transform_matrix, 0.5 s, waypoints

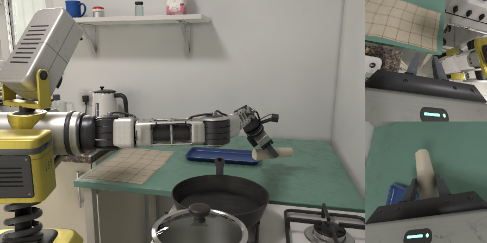R 360 -777 88, 31 -60 -73, -95 -18 -26, 44. L 406 28 142, -20 -68 -70, -96 28 0, 32. Base. Camera -898 -419 484, 98 -1 -21, -1 -100 -1
right matrix: -0.025 -0.949 0.315 0.360 -0.778 -0.179 -0.602 -0.777 0.628 -0.260 -0.734 0.088; gripper: 0.044
left matrix: -0.199 -0.959 -0.202 0.406 -0.672 0.283 -0.684 0.028 0.713 0.000 -0.701 0.142; gripper: 0.032
base: 0.000 0.000 0.000

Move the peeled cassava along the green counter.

right matrix: 0.512 -0.572 0.640 0.405 -0.588 -0.777 -0.224 -0.628 0.626 -0.262 -0.735 0.105; gripper: 0.030
left matrix: -0.199 -0.959 -0.201 0.407 -0.672 0.283 -0.684 0.028 0.713 -0.001 -0.701 0.142
base: 0.000 0.000 0.001
